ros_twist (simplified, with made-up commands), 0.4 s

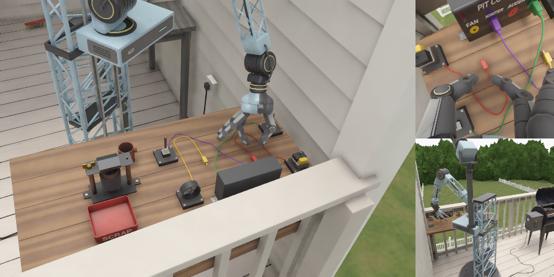R 708 -43 925, 25 -37 -89, -89 -45 -6, 26, tips 0 -26 176, 30 125 157, 0 23 178, -30 125 157. Camera 1028 -1056 1937, -32 64 -70, 86 51 7

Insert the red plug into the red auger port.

twist: {linear: {x: 0.003, y: -0.004, z: -0.013}, angular: {x: -0.01, y: 0.01, z: 0.05}}
gripper: {position: 0.025}
thumb: {thumb_x: 0.000, thumb_y: 0.000, thumb_z: 0.000}
index: {index_x: 0.000, index_y: 0.000, index_z: 0.000}
middle: {middle_x: 0.000, middle_y: 0.000, middle_z: 0.000}
ring: {ring_x: 0.000, ring_y: 0.000, ring_z: 0.000}
